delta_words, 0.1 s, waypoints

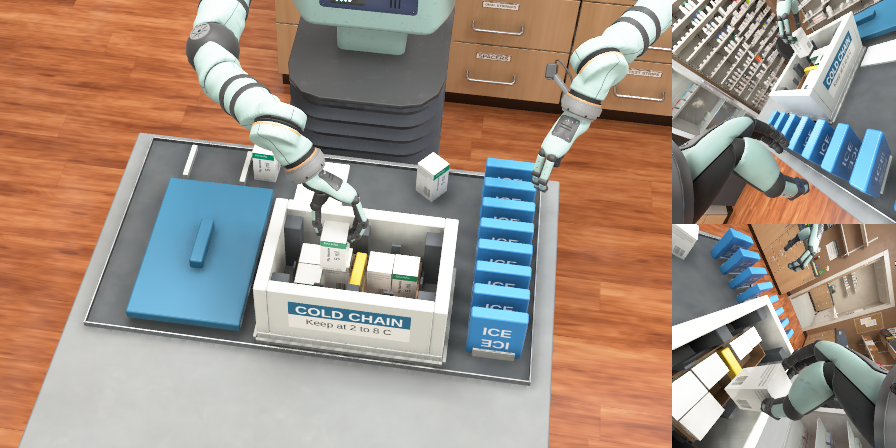R 1 1365 1139, -6 94 -33, 99 1 -16, 37, tips 13 14 105, 18 63 105, 3 64 105. L 357 1379 1279, 0 100 1, 55 0 83, 48, tips 13 -9 105, 18 -69 106, 4 -70 106. Base. Camera 1579, 0 76 65, 100 0 0

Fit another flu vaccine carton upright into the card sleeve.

R right 1 down 20 near 4 tipnear 1 close 15t501513498i500492499m500495499 L left 1 up 1 away 1 tipaway 0t500500500i500500500m500500500 B500500500
